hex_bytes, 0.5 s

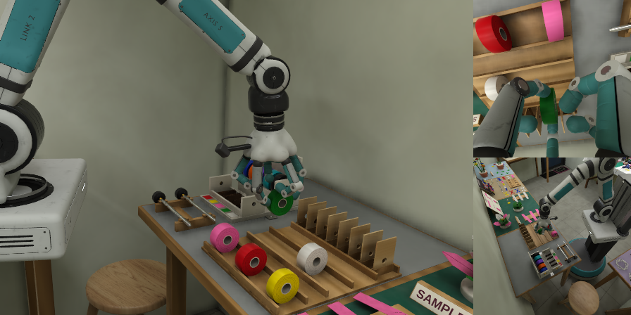R 85 339 881, 9 99 5, 56 -9 82, 48, tips 0 -18 143, 25 -8 109, 16 22 109, -29 42 148, -26 -9 108. Base. Camera 448, 1 28 96, 100 -4 0

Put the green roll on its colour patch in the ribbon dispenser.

C4FB327EA7A36F97C6CA6800800800800800800800800800800800800800800800800800800
